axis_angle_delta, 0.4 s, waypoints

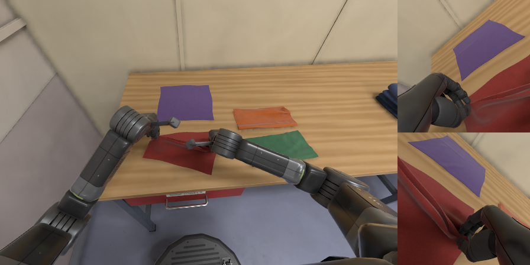R 459 -106 814, 2 0 -100, 100 -7 2, 0, tips 16 44 122, 21 58 125, 4 58 124, -13 54 122, -28 56 109. L 485 110 899, 5 0 -100, -100 0 -5, 0, tips 17 -45 122, 22 -59 126, 4 -58 124, -13 -54 122, -28 -56 109. Base. Head -6 49. Camera 85 -8 1388, 63 -7 -77, -10 -99 0

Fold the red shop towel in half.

right position: 0.3 -0.4 2.1; rotation: 0.01 0.62 0.78 1.6; thumb: 0.2 1.8 -0.8; index: -0.1 -1.2 -0.4; middle: 0.0 -0.5 -0.2; ring: 0.0 -0.1 0.0; little: 0.0 0.0 0.0
left position: 0.2 0.0 0.0; rotation: -0.09 -1.00 0.01 0.4; thumb: 0.1 -1.6 -0.7; index: -0.2 1.2 -0.4; middle: 0.0 0.4 -0.2; ring: 0.0 0.0 0.0; little: 0.0 0.0 0.0
base: 0.0 0.0 0.0
